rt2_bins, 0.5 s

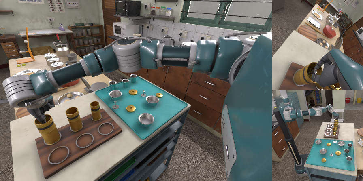R 695 52 153, 0 0 -100, 82 -58 0, 6, tips 15 32 125, 16 60 126, 7 45 64, -10 42 57, -21 41 52. Base. Camera 207 234 559, 33 -76 -56, -90 -43 5

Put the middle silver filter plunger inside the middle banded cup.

0 107 74 145 128 128 128 241 128 128 128 129 129 127 128 127 135 128 127 135 128 127 134 128 128 128
